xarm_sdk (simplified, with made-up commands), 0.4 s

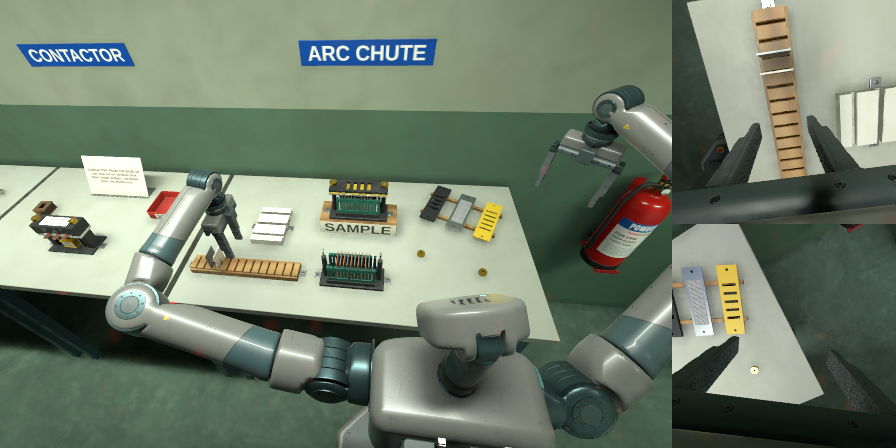R 602 -359 278, 0 0 -100, -58 -81 0, 128. L 441 610 132, 0 -1 -100, 100 0 0, 66. Base. Camera -168 157 923, 67 13 -73, 13 -99 -6
right.set_servo_cartesian([601.7, -359.1, 277.8, -179.9, -0.1, -35.6])
right.set_gripper_position(850)
left.set_servo_cartesian([441.0, 610.1, 131.6, 179.8, 0.7, 89.8])
left.set_gripper_position(439)
base.move(0.0, 0.0, 0.0)

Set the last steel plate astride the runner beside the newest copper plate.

right.set_servo_cartesian([601.7, -359.0, 277.8, -179.9, -0.1, -35.6])
left.set_servo_cartesian([441.8, 709.2, 126.6, 179.8, -0.1, 89.9])
base.move(0.0, 0.2, 0.0)
